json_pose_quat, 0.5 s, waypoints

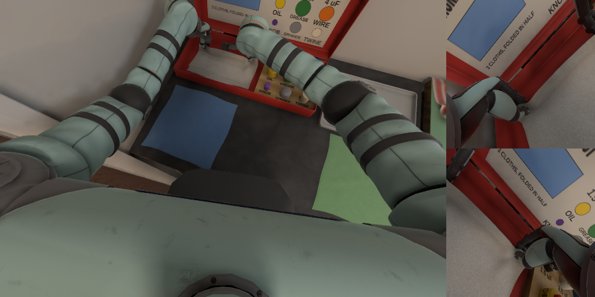R 626 -14 28, 0 0 -100, 97 -22 0, 0, tips 12 41 101, 18 48 105, 3 50 104. L 673 164 29, 0 0 -100, -98 22 0, 0, tips 11 -32 103, 18 -42 105, 4 -44 104. Base. Head 8 66. Camera 110 9 548, 29 6 -95, 14 -99 -2
{"right": {"position": [0.626, -0.014, 0.028], "rotation": [0.000, -0.782, -0.623, 0.000], "gripper": 0.000, "thumb": [0.012, 0.041, 0.101], "index": [0.018, 0.048, 0.105], "middle": [0.003, 0.050, 0.104]}, "left": {"position": [0.673, 0.164, 0.029], "rotation": [0.000, 0.624, -0.781, 0.000], "gripper": 0.000, "thumb": [0.011, -0.032, 0.103], "index": [0.018, -0.042, 0.105], "middle": [0.004, -0.044, 0.104]}, "base": [0.000, 0.000, 0.000], "head": [0.140, 1.152]}

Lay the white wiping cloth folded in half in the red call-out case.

{"right": {"position": [0.638, -0.017, 0.020], "thumb": [0.016, 0.062, 0.088], "index": [0.016, 0.029, 0.095], "middle": [0.004, 0.042, 0.101]}, "left": {"position": [0.685, 0.162, 0.019], "thumb": [0.015, -0.049, 0.096], "index": [0.016, -0.027, 0.098], "middle": [0.004, -0.041, 0.102]}}
